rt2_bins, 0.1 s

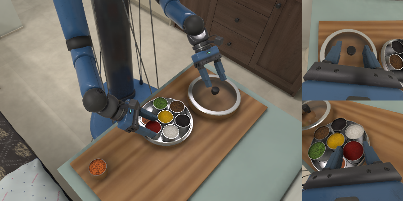R 492 -116 846, 44 68 -59, 84 -54 -1, 56. L 453 178 888, 79 1 -61, 2 -100 0, 58. Camera 897 -353 1613, -53 30 -80, 48 88 1

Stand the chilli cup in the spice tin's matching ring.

0 128 128 128 127 128 128 61 128 128 128 128 128 128 98
